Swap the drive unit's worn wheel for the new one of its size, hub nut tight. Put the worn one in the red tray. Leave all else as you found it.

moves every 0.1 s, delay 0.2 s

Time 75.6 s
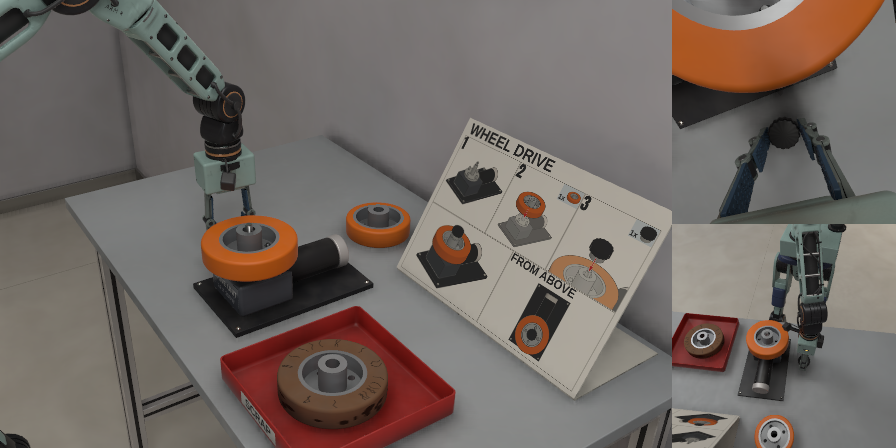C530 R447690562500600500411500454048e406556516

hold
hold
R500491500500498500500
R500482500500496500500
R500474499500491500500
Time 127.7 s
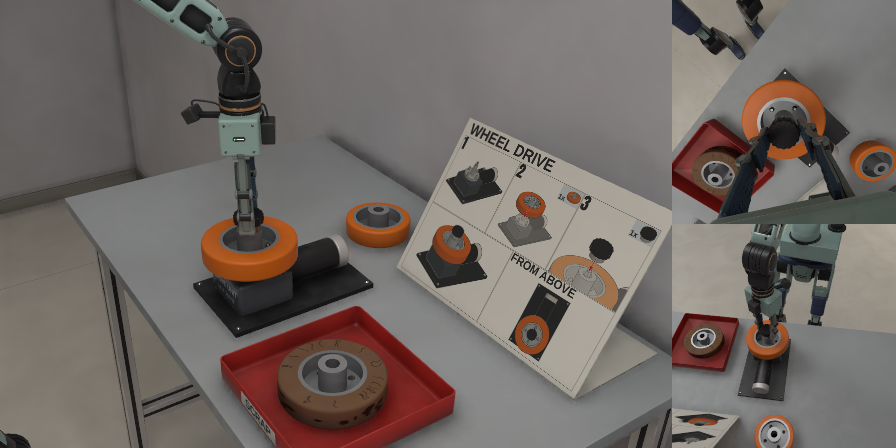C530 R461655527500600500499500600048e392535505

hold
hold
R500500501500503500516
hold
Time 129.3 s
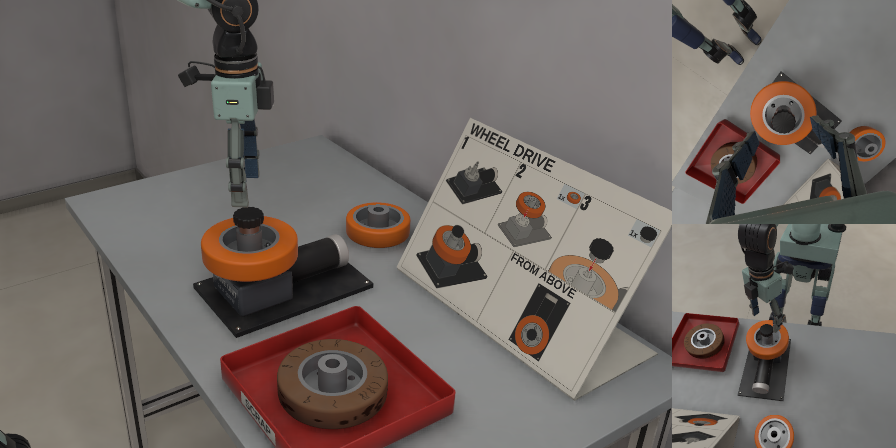C530 R461640527501600500507500600090e386530503

hold
hold
hold
hold
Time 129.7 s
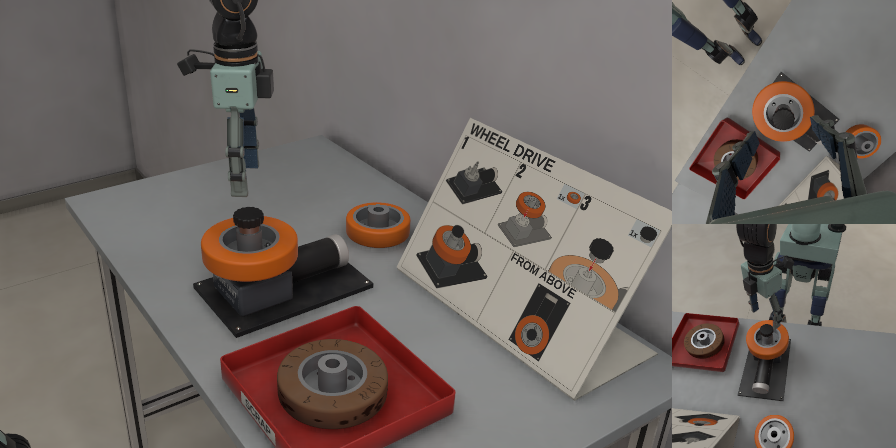C530 R461636528500600500507500600090e385529502

hold
hold
hold
hold
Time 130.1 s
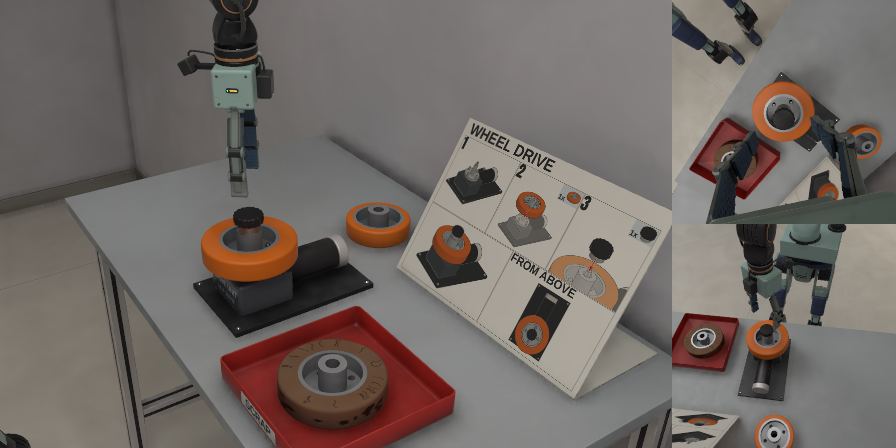C530 R461636527500600500507500600090e385529502

hold
hold
hold
hold
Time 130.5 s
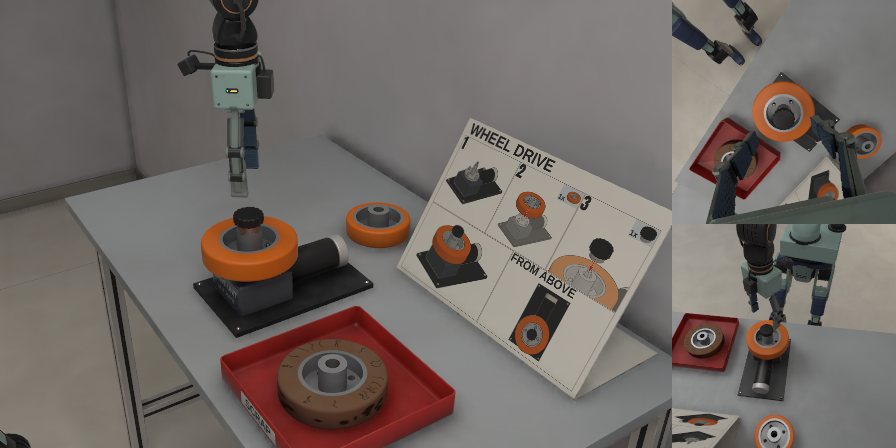C530 R461636527500600500507500600090e385529502

done
